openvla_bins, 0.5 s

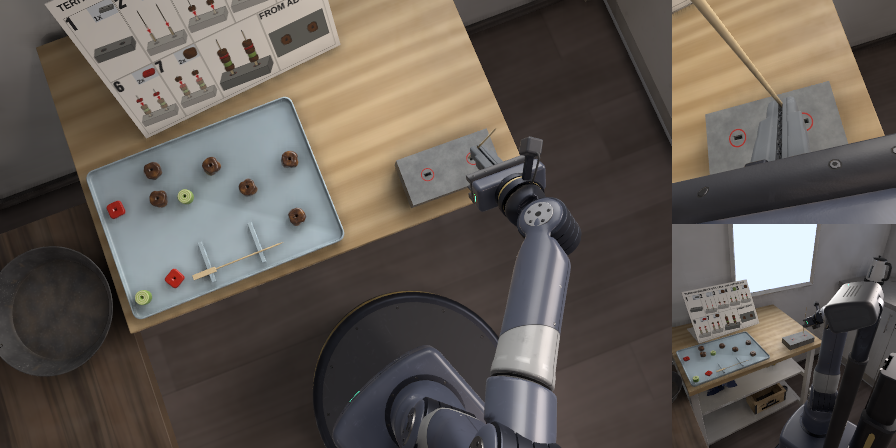R 246 -121 953, -23 -57 78, 94 -35 3, 2. Base. Camera 1869, -1 -12 -99

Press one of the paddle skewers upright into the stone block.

133 127 130 128 128 127 9 128 128 128
